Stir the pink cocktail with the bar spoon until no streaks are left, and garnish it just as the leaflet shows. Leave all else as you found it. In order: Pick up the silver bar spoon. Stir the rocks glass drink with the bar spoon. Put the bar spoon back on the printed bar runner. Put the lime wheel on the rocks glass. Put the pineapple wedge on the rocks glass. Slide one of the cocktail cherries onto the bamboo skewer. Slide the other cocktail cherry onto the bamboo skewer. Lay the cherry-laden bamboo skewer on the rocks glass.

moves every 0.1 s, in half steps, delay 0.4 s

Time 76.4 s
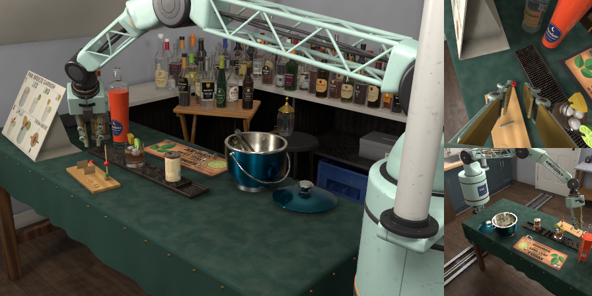C520 R383650676491588547598498522028e476525573

hold
hold
hold
R498520499
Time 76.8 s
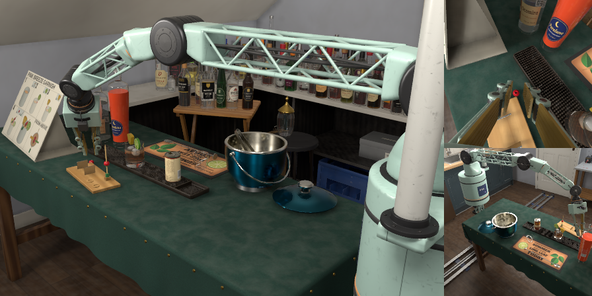C520 R379661683493585552599499515028e474545573

R497536501500502500500
R499544502
R499532502
R500514500
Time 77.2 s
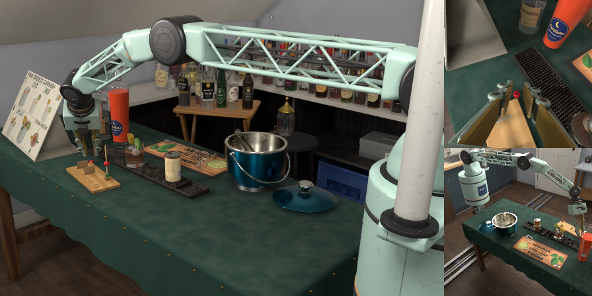C520 R379662683492584554599500515028e473545573

hold
hold
R500500500500500500492
R500502500
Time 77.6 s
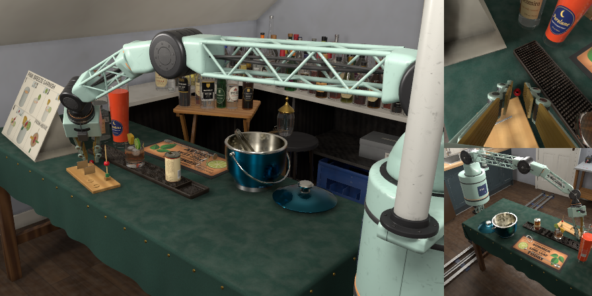C520 R379669683493584554599500514028e473553573

hold
hold
hold
hold
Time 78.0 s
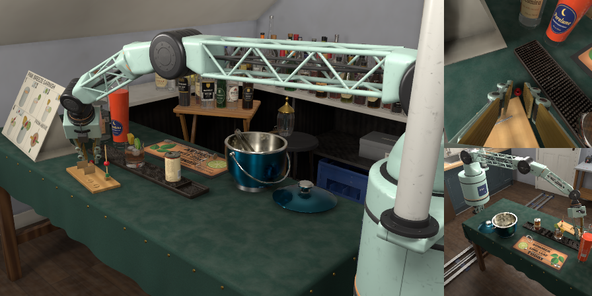C520 R379669683492584554599500514028e473553572

R500500500500500500497
hold
hold
hold
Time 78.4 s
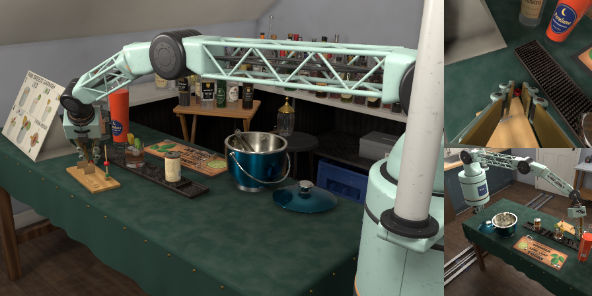C520 R379670683492584554599500514020e473554572

R501474498500504500500
R502446494500510500500
R509420482500522500500
R517418468498532499500
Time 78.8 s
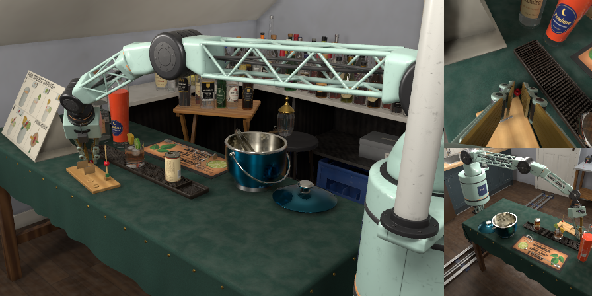C520 R379669683492584554599500514018e473553572

R526424450499538497500
R533430436499540497500
R539440427499540497500
R541444426497540497500
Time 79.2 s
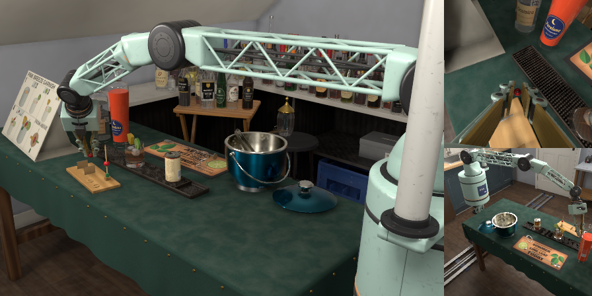C520 R380660682496583555600501506018e472546571

R539444425498540495500
R539444425498542495500
R541444426496542494500
R541446426496542494500
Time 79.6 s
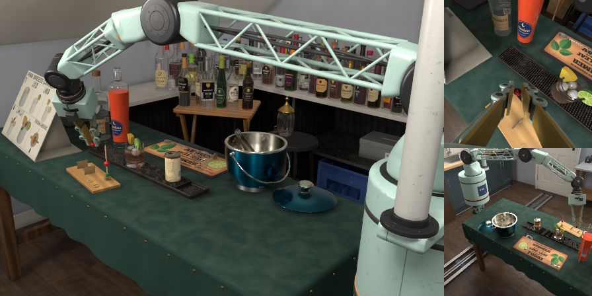C520 R386646670509583555598502480018e469528564

R541456428495540496500
R537470431495538496500
R524498454498532495500
R511526476498524495500
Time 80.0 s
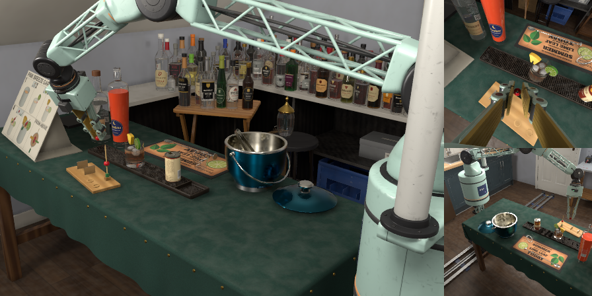C520 R395634655523583550589503455018e468515557

R505530491
R505512498497506497500
R501500498
hold
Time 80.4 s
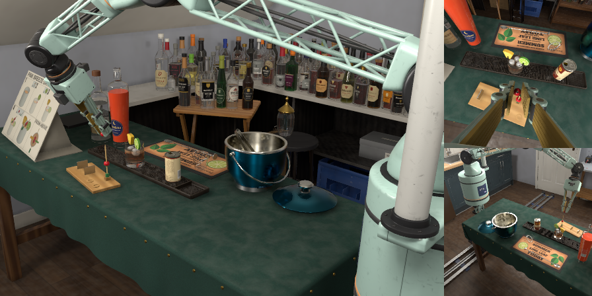C520 R402628642534584543576503435018e467508553

R500502500
R499510502
R499524502
R500538500
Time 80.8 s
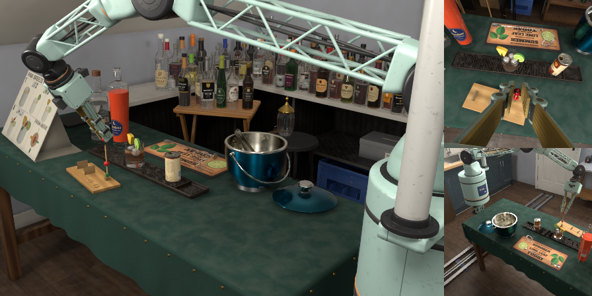C520 R403631641538584539572500430018e466515554

R500544500
R500552500
R500552500
R500546500
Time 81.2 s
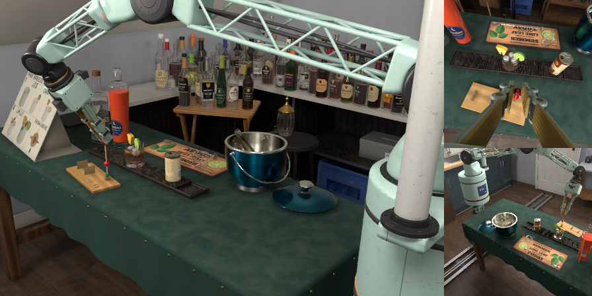C520 R403634641538584539571500430018e466518554

R500540500500500500509
R500524500
R500510500
hold
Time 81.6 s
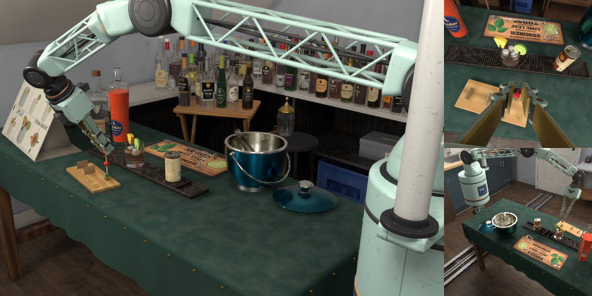C520 R403644641539584539571499430018e464525555

hold
hold
hold
R495486496498508506500
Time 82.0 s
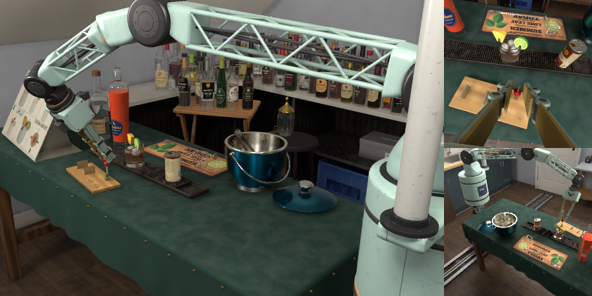C520 R403650641539584539571499430027e464530555

R488472491495518507500
R487464491493520508500
R488476493493518506500
R495484496
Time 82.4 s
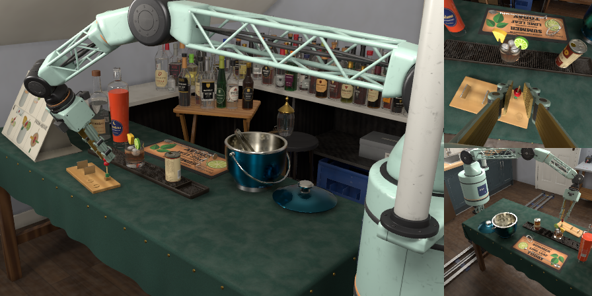C520 R403649641539584539571499430027e464530555

R499496497497504501500
hold
R500500500500500500473
hold
